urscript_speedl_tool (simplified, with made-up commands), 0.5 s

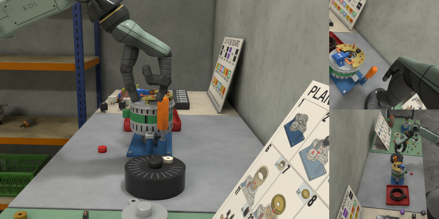R -36 140 683, 0 100 0, 97 0 24, 20, tips 20 29 148, 20 84 150, 8 53 90, -13 48 80. Base. Camera 323, 0 25 97, 100 -2 0

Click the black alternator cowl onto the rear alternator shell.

speedl(in_tool([-0.077, -0.002, 0.066, -0.01, 0.01, 0.72]), a=5)
rq_move(210)
set_thumb([0.000, 0.000, 0.000])
set_index([0.000, 0.000, 0.000])
set_middle([0.000, 0.000, 0.000])
set_ring([0.000, 0.000, 0.000])
set_base([0.000, 0.000, 0.000])
